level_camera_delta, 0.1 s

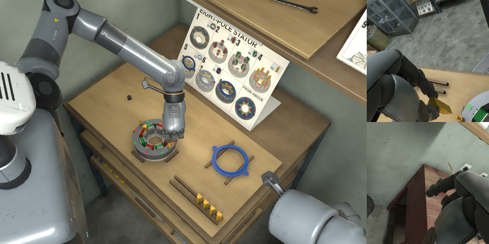R 252 705 240, 0 100 0, 95 0 31, 71, tips 17 -13 122, 29 105 124, 6 44 75, -13 40 67. L -46 1050 676, 0 100 -1, -6 1 100, 1, tips 16 -32 124, 24 -54 125, 6 -45 64, -13 -42 57. Base. Camera 1200, 0 82 57, 100 1 0

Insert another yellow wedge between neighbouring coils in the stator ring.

R500500499t500500500i500500500m500500500r500500500 L474506554500482500499t503486496i499513495m500500500r500501501 B500500500
